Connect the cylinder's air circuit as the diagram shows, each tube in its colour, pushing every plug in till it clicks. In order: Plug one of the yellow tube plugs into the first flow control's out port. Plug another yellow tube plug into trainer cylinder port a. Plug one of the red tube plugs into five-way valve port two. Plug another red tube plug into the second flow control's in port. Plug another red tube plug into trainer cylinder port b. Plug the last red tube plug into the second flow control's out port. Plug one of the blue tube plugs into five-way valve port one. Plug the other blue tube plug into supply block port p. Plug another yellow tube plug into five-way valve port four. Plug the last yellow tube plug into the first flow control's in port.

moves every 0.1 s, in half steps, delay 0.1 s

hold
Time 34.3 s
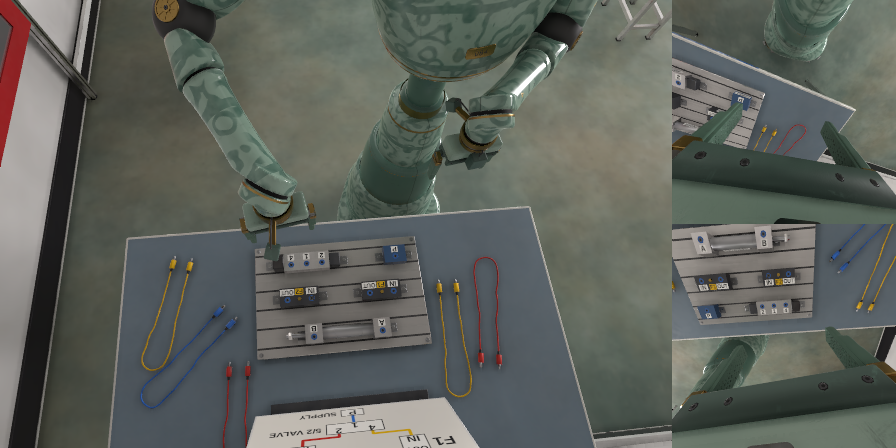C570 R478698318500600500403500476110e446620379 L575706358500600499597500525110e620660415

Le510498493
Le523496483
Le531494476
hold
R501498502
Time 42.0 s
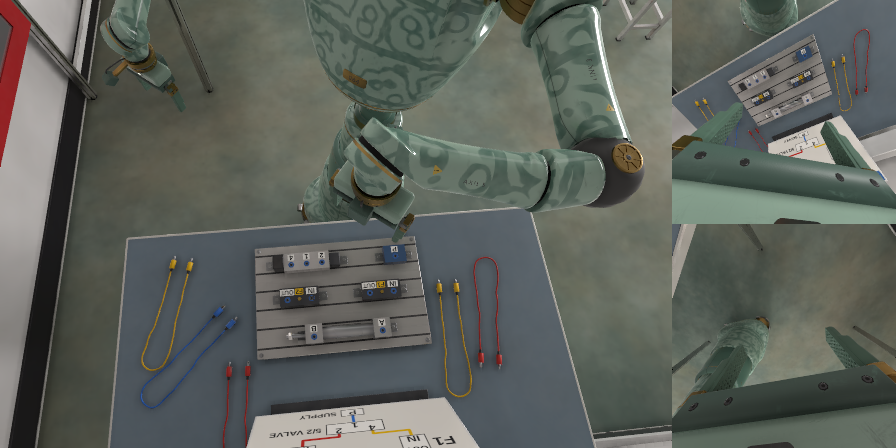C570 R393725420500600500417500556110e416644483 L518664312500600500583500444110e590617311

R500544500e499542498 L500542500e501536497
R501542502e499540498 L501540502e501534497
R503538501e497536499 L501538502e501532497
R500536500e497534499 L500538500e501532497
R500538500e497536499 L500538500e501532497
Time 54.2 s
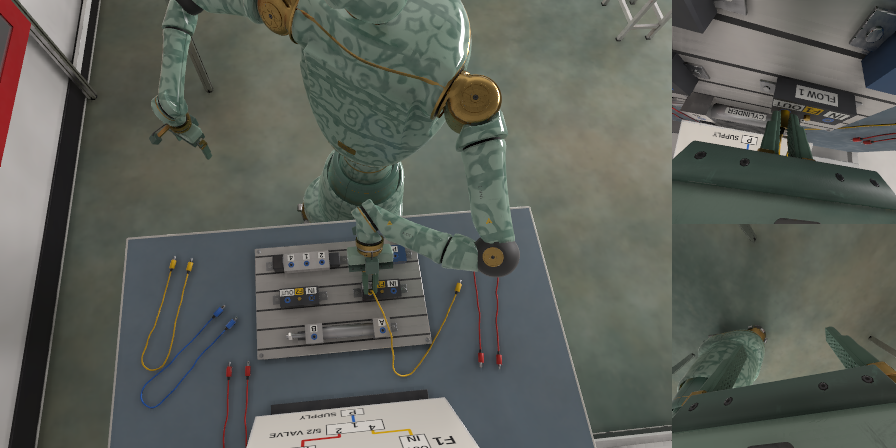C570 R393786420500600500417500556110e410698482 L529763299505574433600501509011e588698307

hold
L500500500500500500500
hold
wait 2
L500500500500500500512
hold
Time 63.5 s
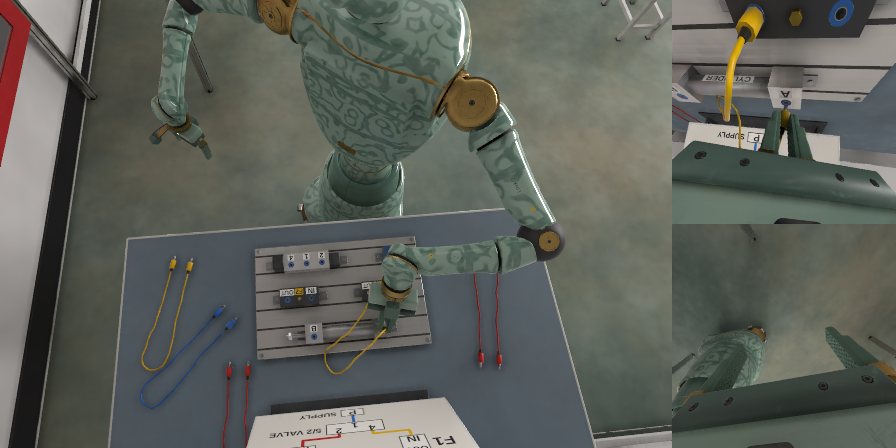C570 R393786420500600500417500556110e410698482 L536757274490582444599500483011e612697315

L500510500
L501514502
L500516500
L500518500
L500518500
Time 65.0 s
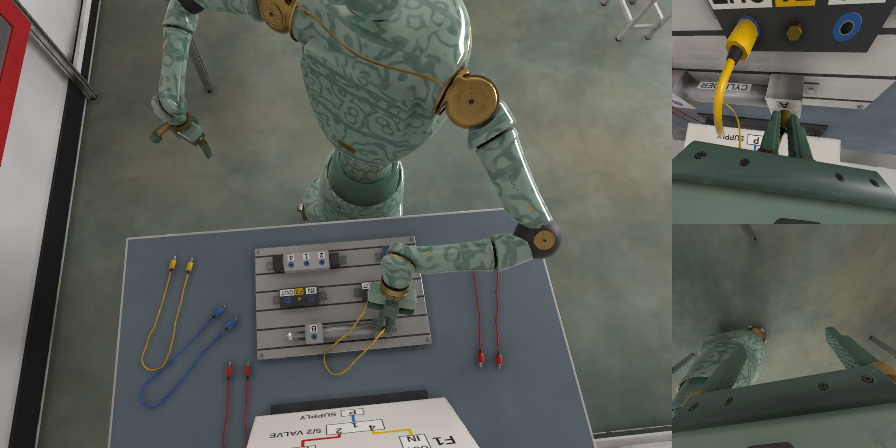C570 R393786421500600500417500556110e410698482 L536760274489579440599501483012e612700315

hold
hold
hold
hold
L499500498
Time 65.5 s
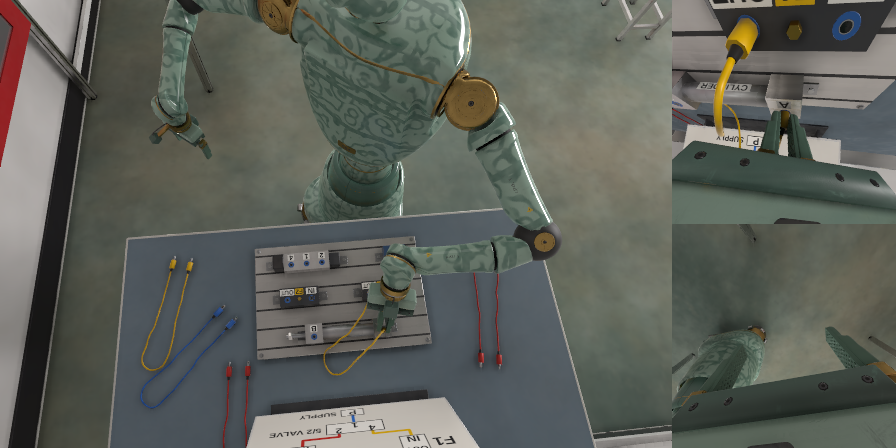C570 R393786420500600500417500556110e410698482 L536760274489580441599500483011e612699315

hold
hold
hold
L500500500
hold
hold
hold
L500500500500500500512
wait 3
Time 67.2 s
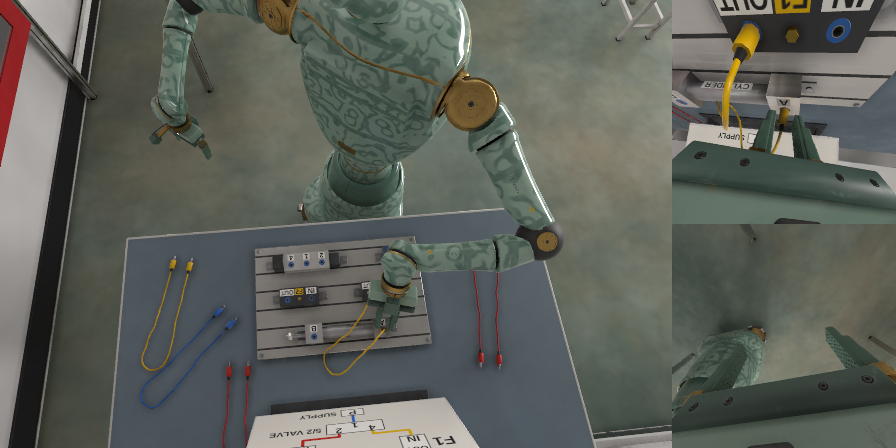C570 R393786420500600500417500556110e410698482 L537757276489580441599500483023e613698315

L513452514499504498522
L526440518497514488500
L541436521494524478500
L555442518491534467500
L566450513489544459500
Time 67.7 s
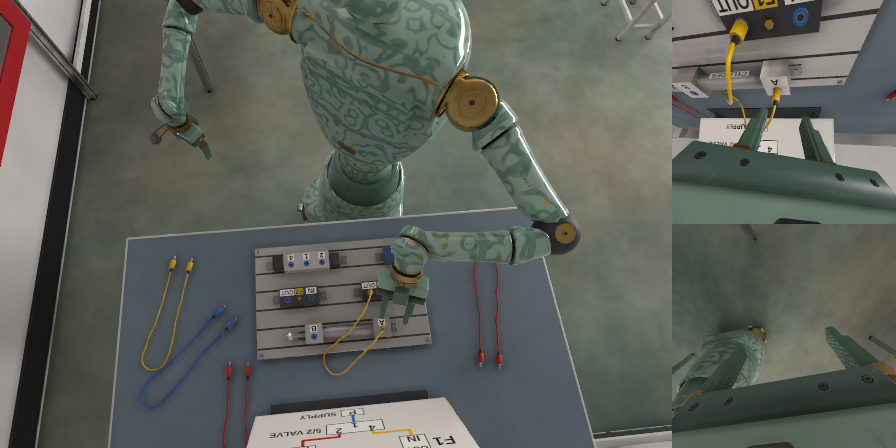C570 R393786420500600500417500556110e410698482 L544743280490579439595489470045e622689319

L577462508488550452500
L582474505488550451500
L585486502489550450500
L587494496491550449500
L588502494492550446500
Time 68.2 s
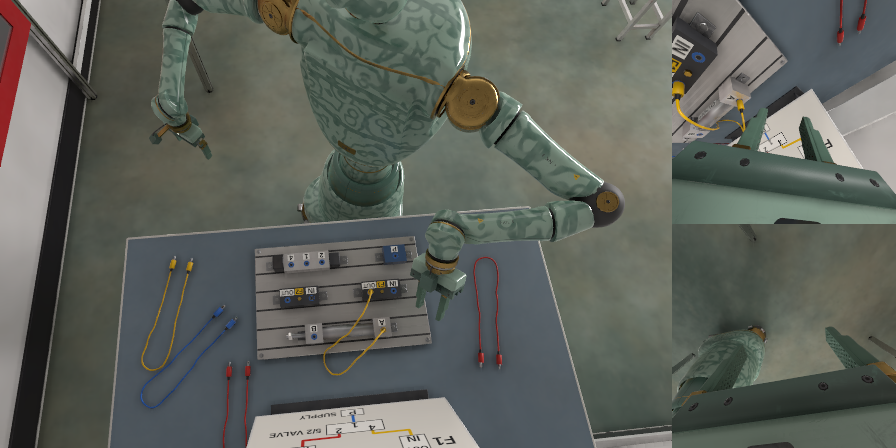C570 R393786420500600500417500556110e410698482 L565736282496575434557447437045e638676332

L587508492492548446500
R500500500 L584516487492548446500
L583522483492548446500
L581528479494546445500e515476531
L576532477495544443500
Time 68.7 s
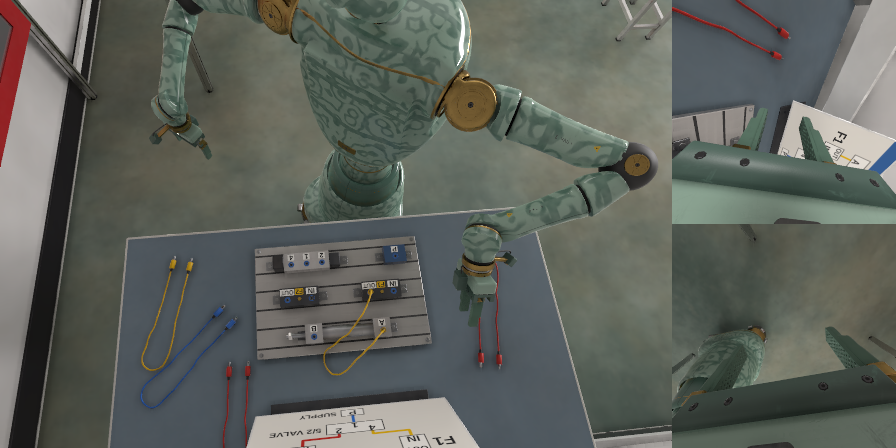C570 R393786420500600500417500556110e410698482 L586739278501570429500429430045e645667343

L571538473495544443500
L568544470497544442500
L559548465497544442500
L551552463499542441500
L542552462499540441500
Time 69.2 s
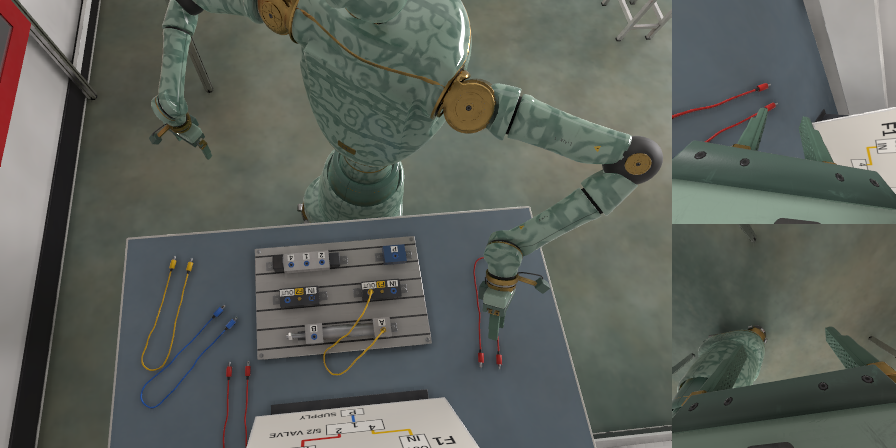C570 R393786420500600500417500556110e410698482 L606752269507564423431447450045e644667341

L531550463499540441500
L520544468500536445500
L513536472502532448500
L507528477502524462500
L504524480501516475500
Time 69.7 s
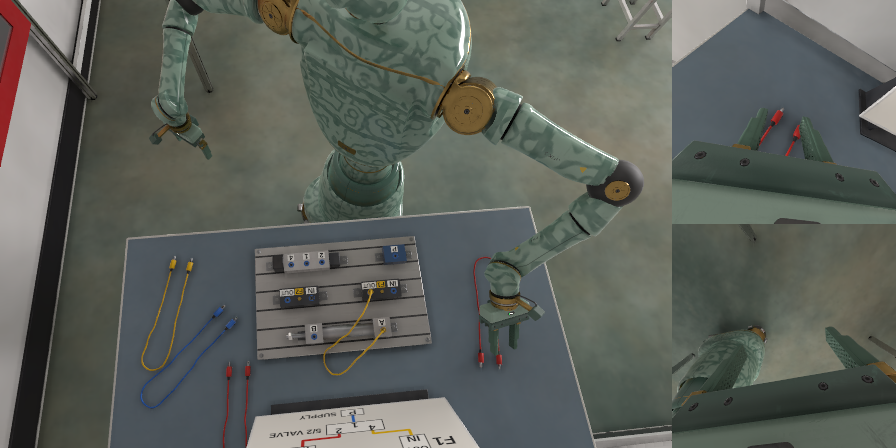C570 R393786420500600500417500556110e410698482 L612763260512559420404488476045e641675336

L503516488498508487500
L501508493
L501504497500500500500
L499500498
hold
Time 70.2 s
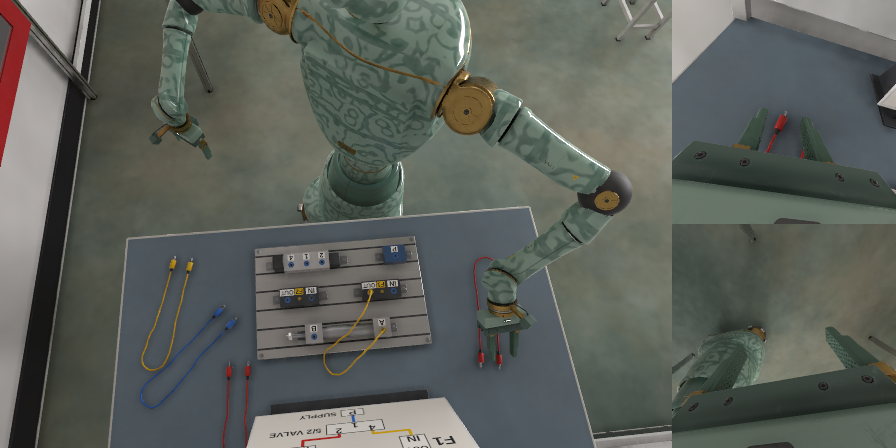C570 R393786420500600500417500556110e410698482 L613767257513557419401500484045e639679333

hold
hold
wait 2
L503508496500502500488
L504516494
L505518496500502500500
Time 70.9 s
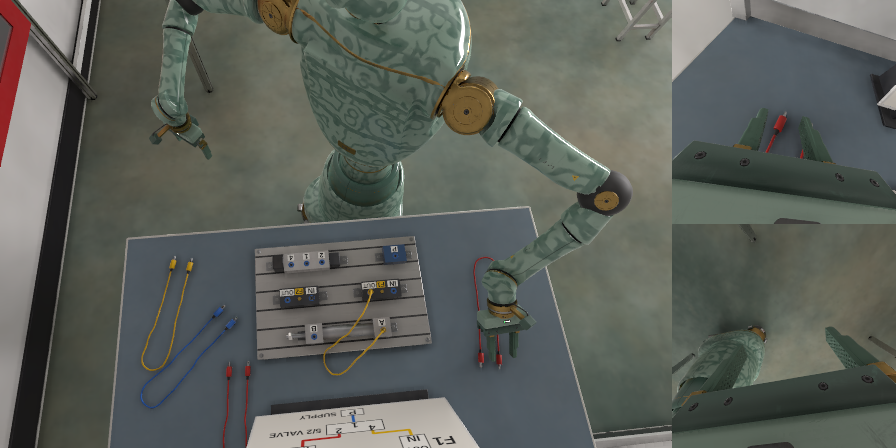C570 R393786420500600500417500556110e410698482 L613768256512557419401500485033e638681333

L503518496500502500500
L502518499
L500518500
L500516500
L503510501
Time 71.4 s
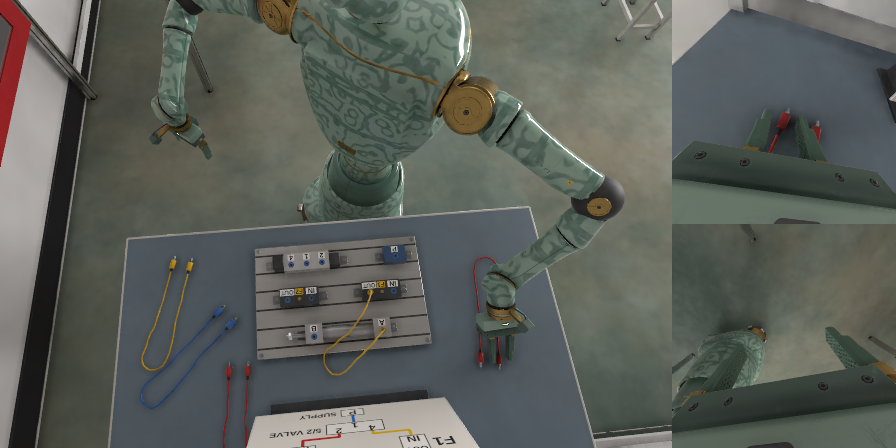C570 R393786420500600500417500556110e410698482 L613774256512557419401500486033e637684332

L501504502
hold
hold
L499502503500500500466
hold
hold
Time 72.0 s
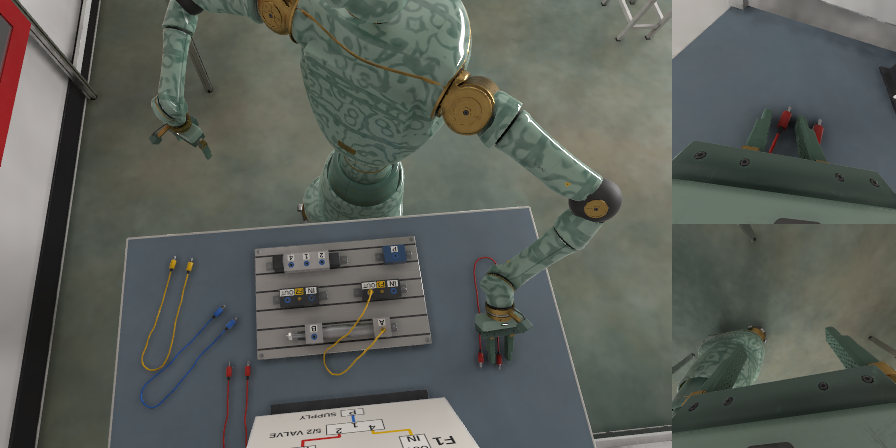C570 R393786420500600500417500556110e410698482 L614774256512557419401500486032e637684331

hold
L502502499
hold
hold
hold
L500488500
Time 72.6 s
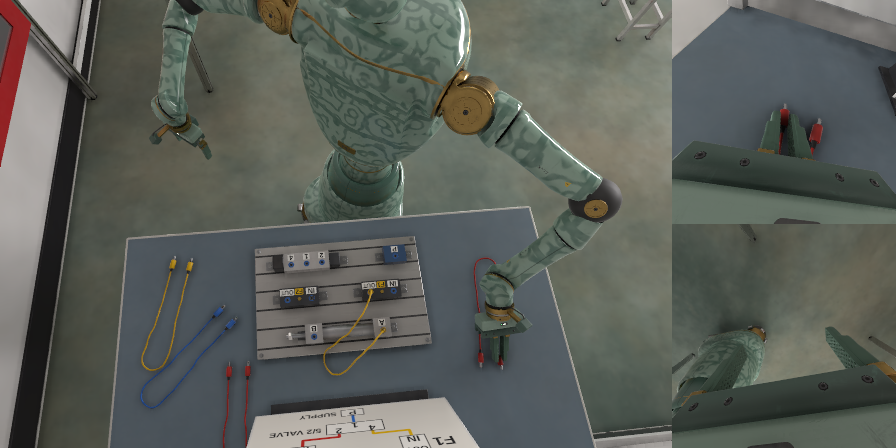C570 R393786420500600500417500556110e410698482 L613774256512557419401500486011e637684331

L496472502502500499500
L484444508502500499500
L467420518504500500500
L441410530513500498500
L419414539522500496500
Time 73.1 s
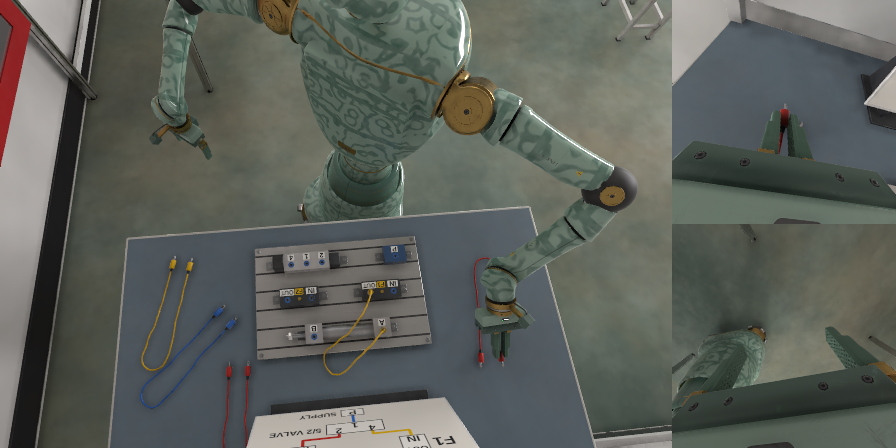C570 R393786420500600500417500556110e410698482 L608761259512560421401501485011e640677334

L401426549533500495500
L392438556539502495500
L386450559542504495500
L382456560544504495500
L382464563545504496500e435556433
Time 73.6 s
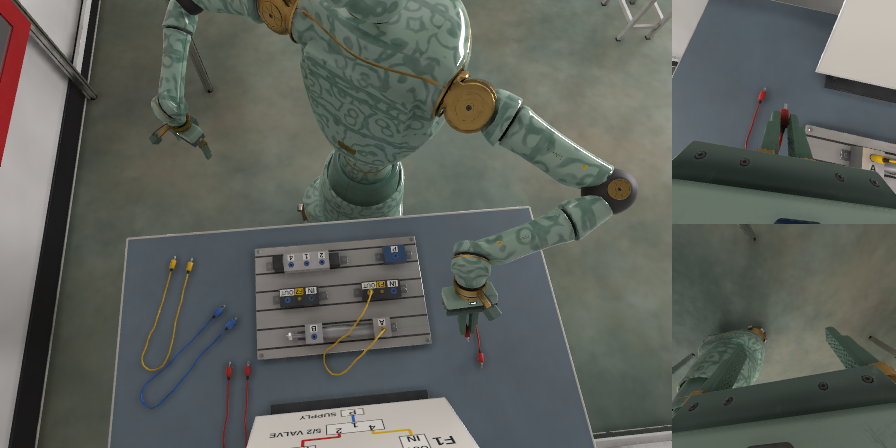C570 R393786420500600500417500556110e410698482 L578742275515583447401511490011e635679329

L380470564543504497500
L377474563543506497500
L375480564543506497500
L375486564544504499500
L375490564542504500500
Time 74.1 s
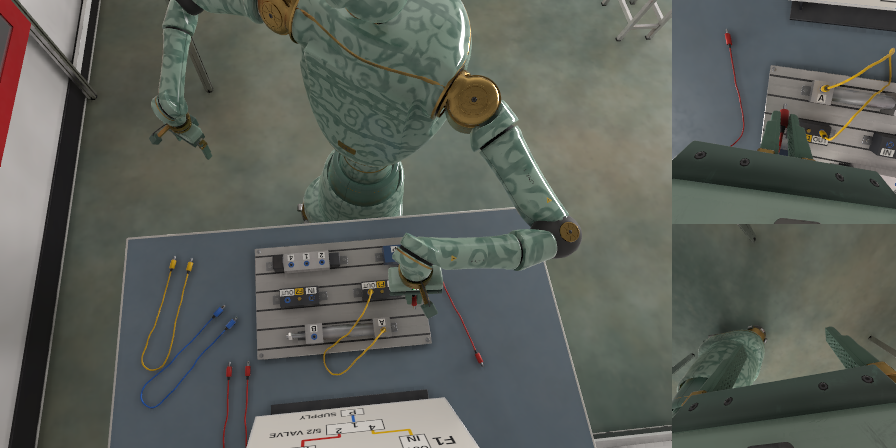C570 R393786420500600500417499556110e410698482 L545736292515597483401515500011e609689311

L378494565543506502500
L381500566541506503500
L381508566542504504500
L382516563542504504500
L391526559543504506500
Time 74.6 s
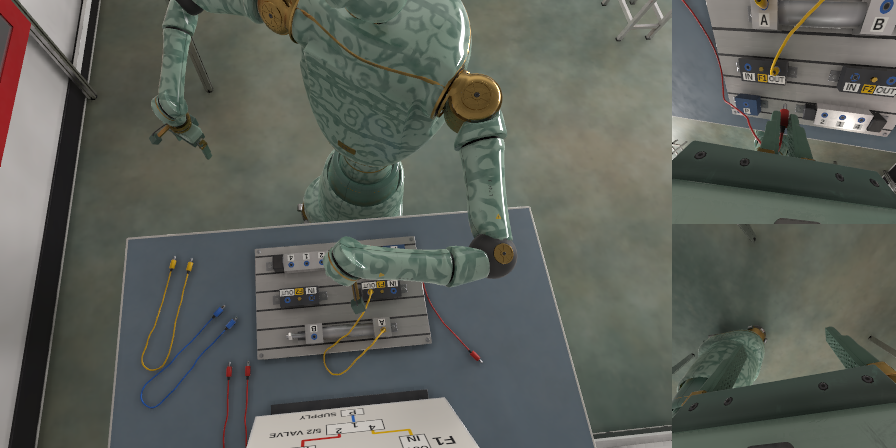C570 R393786420500600500417500556110e410698482 L512737310515597521401513511011e576691304

L407538551541504507500
L434552538539502508500
L461564525537502509500
L483562510528502509500
L497552504518500505500
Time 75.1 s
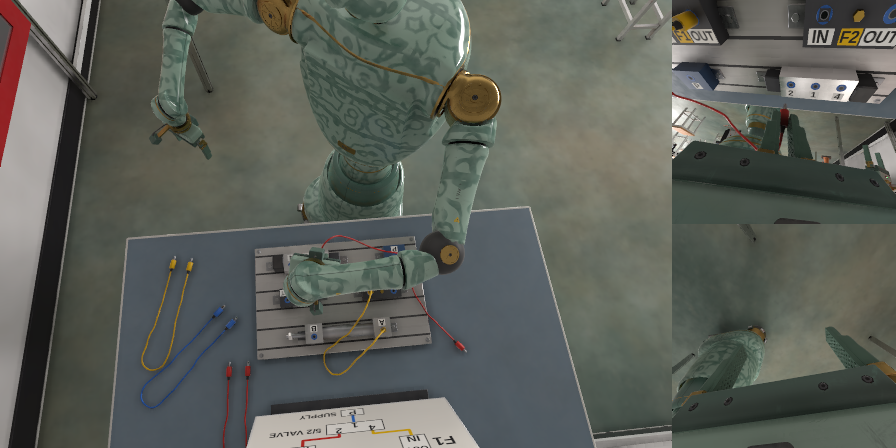C570 R393786420500600500417500556110e410698482 L496750319511584553402502517011e560704310

L503536501508500503500
L502524499
hold
hold
hold
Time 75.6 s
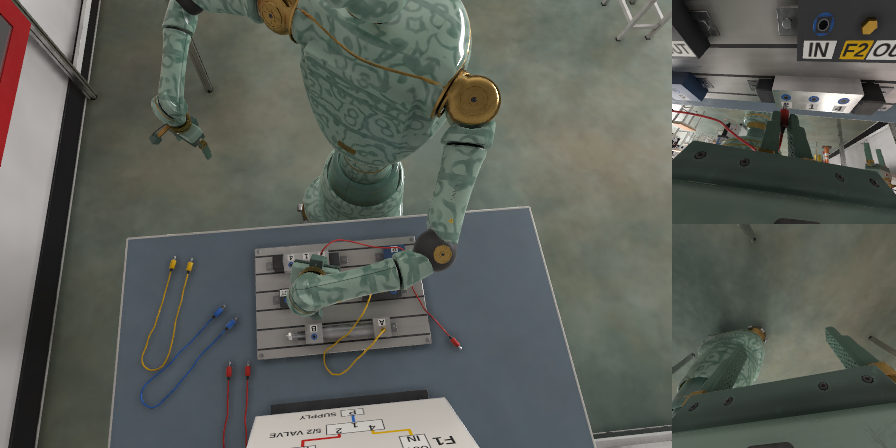C570 R393786420500600500417500556110e410698482 L496756319510582556402500517011e559707311

hold
hold
hold
L501500502
hold
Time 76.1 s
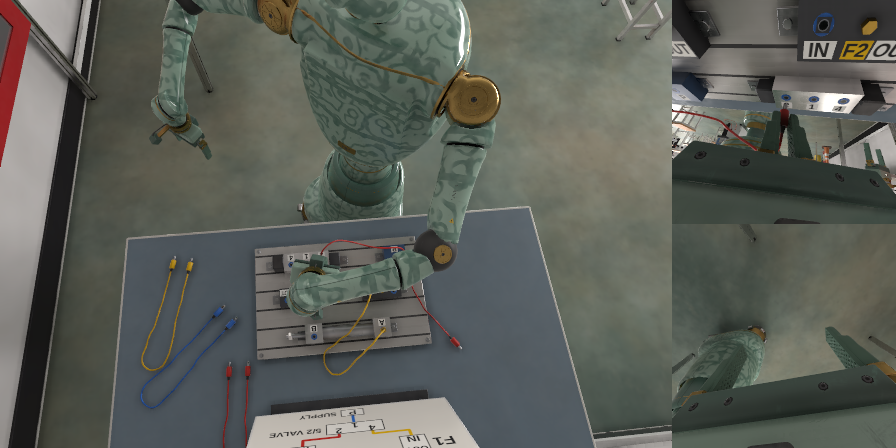C570 R393786420500600500417500556110e410698482 L496756319510582556402500517011e560707311

hold
hold
L502502499
L503506501
L502508504
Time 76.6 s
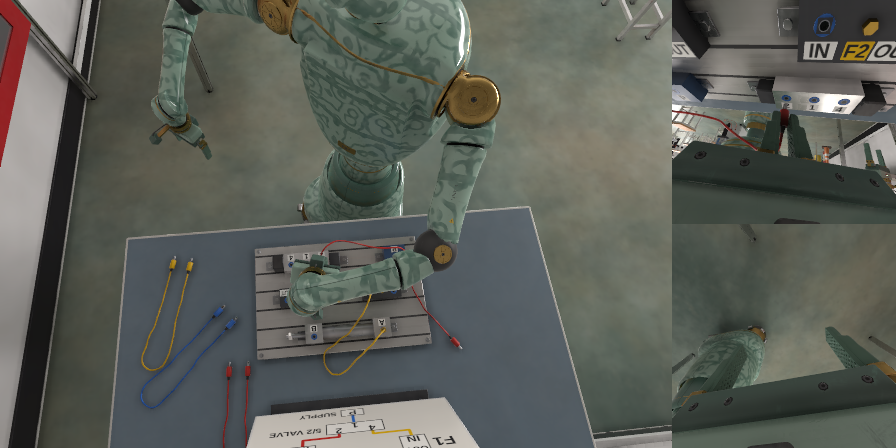C570 R393786420500600500417500556110e410698482 L497757319510582556402500517011e560707311

L502510504
L501510502
L500510500
L500510500
L500510500
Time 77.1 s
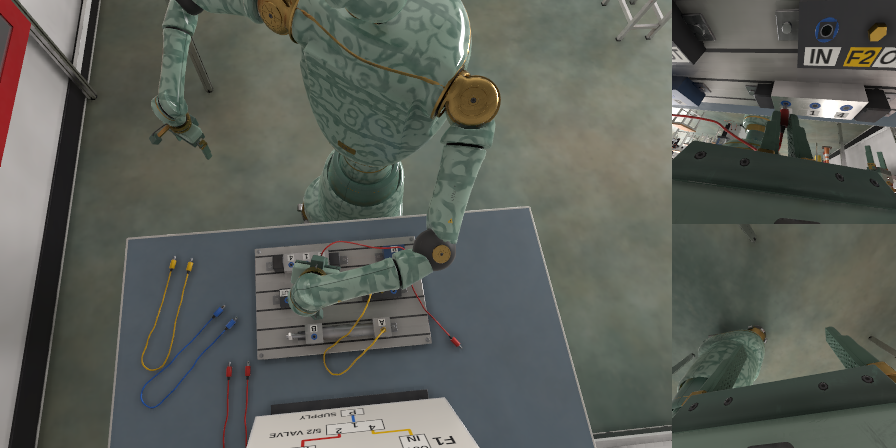C570 R393786420500600500417500556110e410698482 L497760319510582556402500517011e559709312

L501512502
L503514501
L503516501
L503518501
L501520502
